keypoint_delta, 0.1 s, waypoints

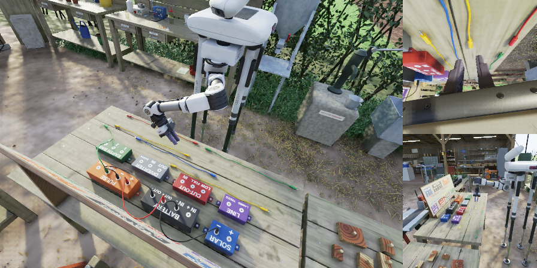R -71 763 694, 59 75 -28, 30 12 95, 22. Base. Camera 854, 7 71 71, 100 -9 0

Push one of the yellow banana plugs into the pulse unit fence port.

R507538498515483493526473489 B500500500
